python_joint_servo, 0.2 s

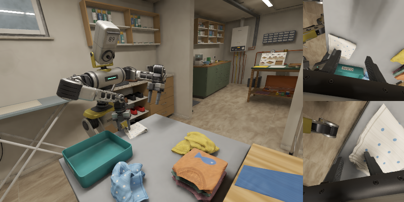R joints 97 36 -121 132 73 -64 155, 297 -114 16, 5 4 -100, 83 55 6, 52. L joints 76 28 -64 98 91 -94 -32, 433 37 171, -6 -34 -94, 98 -18 0, 60. Torso joints 339. Base. Camera 926 -660 460, -56 77 -31, 82 56 -7
right.servo_j([1.701, 0.628, -2.116, 2.301, 1.268, -1.125, 2.704])
right.gripper.move(0.052)
left.servo_j([1.334, 0.487, -1.114, 1.711, 1.596, -1.642, -0.560])
left.gripper.move(0.060)
torso.move(0.339)
base.move(0.000, 0.000, 0.000)

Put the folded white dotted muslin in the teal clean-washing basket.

right.servo_j([1.690, 0.616, -2.120, 2.291, 1.254, -1.127, 2.711])
right.gripper.move(0.048)
left.servo_j([1.334, 0.486, -1.114, 1.709, 1.595, -1.642, -0.562])
